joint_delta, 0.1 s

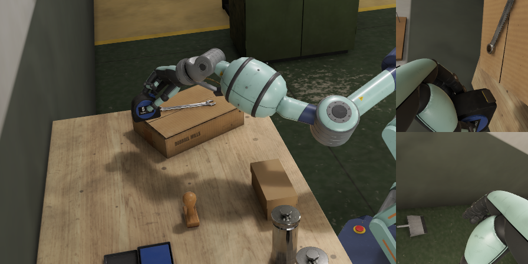R joints 124 10 -85 90 -94 95 -101, 503 62 1254, 0 0 -100, 100 0 0, 96, tips 15 -12 123, 21 106 124, 4 106 125, -13 107 122. L joints 40 65 -16 79 57 -51 -57, 642 641 1054, 46 64 -62, -81 59 0, 27, tips 16 -25 124, 24 -66 125, 7 -67 125, -10 -42 56. Torso joints 399. Camera -176 1501 1726, 51 -66 -55, -82 -57 -6

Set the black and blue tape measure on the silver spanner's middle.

R500501500502500500501500 L454514510596490493560485t501481495i498510497m499509496r500500500
